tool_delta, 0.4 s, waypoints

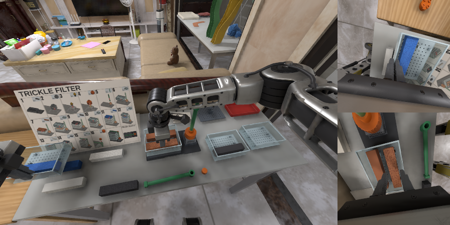R -29 450 263, 0 100 0, 19 0 -98, 34. L -455 433 124, 0 100 0, -17 0 98, 3. Base. Camera 1313, 0 74 68, 100 0 0

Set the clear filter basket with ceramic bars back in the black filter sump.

R500499533500500500500 L500500500500500500497 B500500500
